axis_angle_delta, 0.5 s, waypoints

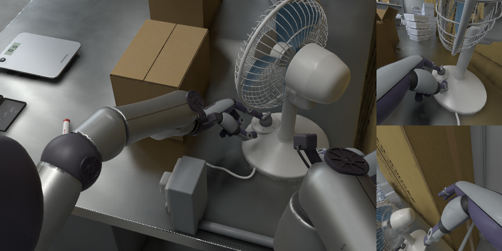R 414 -333 378, 81 16 -56, 28 -95 14, 106, tips 16 -12 136, 28 115 137, 6 116 138, -18 116 134. L 709 -156 54, -3 -66 -75, -99 12 -7, 4, tips 31 -52 133, 29 -116 137, 5 -28 84, -11 -24 77. Camera -117 -203 960, 67 16 -72, 18 -98 -5

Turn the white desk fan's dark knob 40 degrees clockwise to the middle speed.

right position: 0.0 0.0 0.0
left position: 0.0 0.0 0.0; rotation: 0.17 0.01 -0.99 0.1; gripper: 0.3; thumb: 0.0 0.0 0.0; index: 0.0 0.1 0.0; middle: 0.0 0.0 0.0; ring: 0.0 0.0 0.0
